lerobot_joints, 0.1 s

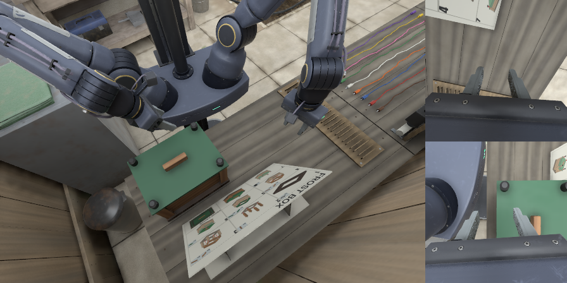R joints 91 18 108 132 -12 58 -78, 257 -131 276, -11 43 -90, 97 25 0, 60. L joints 27 25 32 112 -41 56 -40, 410 239 200, 0 -1 -100, -94 -35 1, 44. Torso joints 583. Base. Camera 646 -93 777, -46 11 -88, 39 92 -9
{"right_j1.pos": 90.7, "right_j2.pos": 18.0, "right_j3.pos": 107.8, "right_j4.pos": 132.4, "right_j5.pos": -11.8, "right_j6.pos": 58.0, "right_j7.pos": -78.3, "right_grip.pos": 54, "left_j1.pos": 27.3, "left_j2.pos": 24.7, "left_j3.pos": 32.5, "left_j4.pos": 112.2, "left_j5.pos": -40.9, "left_j6.pos": 55.6, "left_j7.pos": -40.3, "left_grip.pos": 40, "t1.pos": 582.9, "forward.pos": 0.0, "left.pos": 0.0, "turn_left.pos": 0.0}

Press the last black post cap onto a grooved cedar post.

{"right_j1.pos": 97.2, "right_j2.pos": 22.3, "right_j3.pos": 113.5, "right_j4.pos": 130.8, "right_j5.pos": -14.9, "right_j6.pos": 63.7, "right_j7.pos": -77.6, "right_grip.pos": 54, "left_j1.pos": 27.3, "left_j2.pos": 24.7, "left_j3.pos": 32.5, "left_j4.pos": 112.3, "left_j5.pos": -40.9, "left_j6.pos": 55.5, "left_j7.pos": -40.2, "left_grip.pos": 40, "t1.pos": 583.0, "forward.pos": -0.2, "left.pos": -0.1, "turn_left.pos": 0.0}
